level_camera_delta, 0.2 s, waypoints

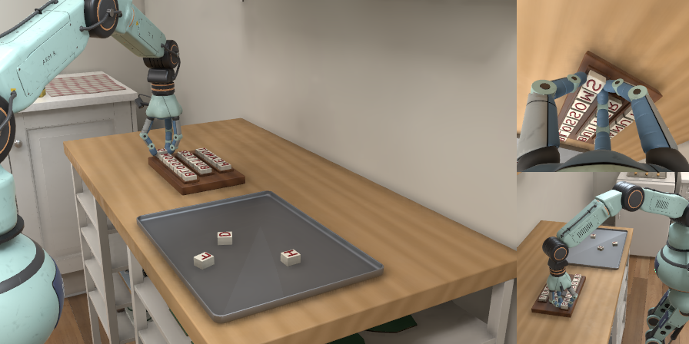R -250 449 1474, 0 100 0, 89 1 46, 20, tips 0 -35 147, 7 5 146, -9 5 147. Base. Camera 1377, 0 33 94, 100 1 0

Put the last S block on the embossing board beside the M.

R500501500500500500485t500507498i498496498m502495498 B500500500
